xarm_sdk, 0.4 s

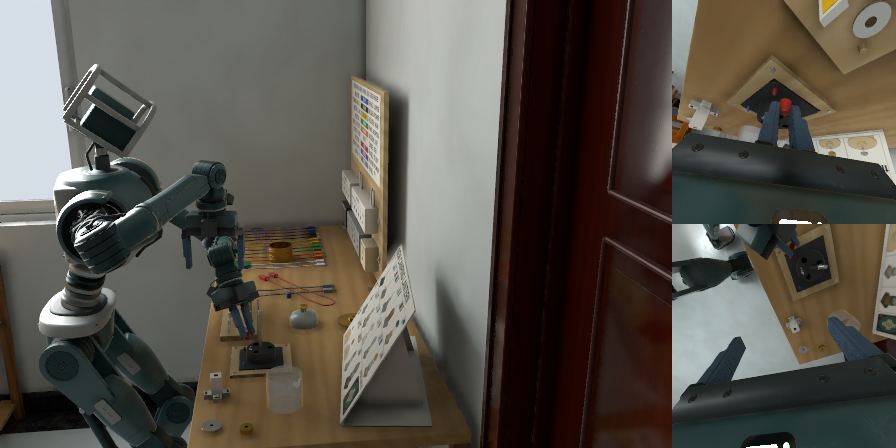R 327 -310 283, 0 0 -100, 99 -17 0, 110. L 388 -208 57, 28 -46 -84, 86 51 1, 14. Base. Camera 440 -1783 805, 11 95 -29, 99 -12 -1
right.set_servo_cartesian([327.0, -310.3, 282.8, -180.0, -0.1, 80.3])
right.set_gripper_position(850)
left.set_servo_cartesian([388.0, -207.6, 57.0, 179.6, 32.6, 120.6])
left.set_gripper_position(106)
base.move(0.0, 0.0, 0.0)

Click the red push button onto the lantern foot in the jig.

right.set_servo_cartesian([327.0, -310.2, 282.8, -180.0, -0.1, 80.3])
left.set_servo_cartesian([381.7, -220.0, 56.5, 179.8, 33.8, 119.7])
left.set_gripper_position(60)
base.move(-0.2, 0.1, 0.0)
